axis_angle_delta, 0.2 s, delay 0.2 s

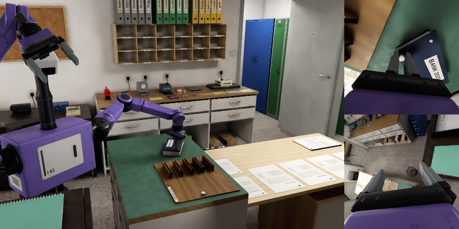R 419 -130 676, 73 13 -67, -19 -90 -38, 94. L 198 733 56, 0 0 -100, -98 21 0, 18. Base. Camera 1167 -564 782, -59 75 -30, 79 61 -1

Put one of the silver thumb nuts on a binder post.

right position: 0.0 0.1 0.0
left position: 0.0 0.1 0.0; rotation: 0.00 0.00 1.00 11.9; gripper: 3.0
base: 0.0 0.0 0.0
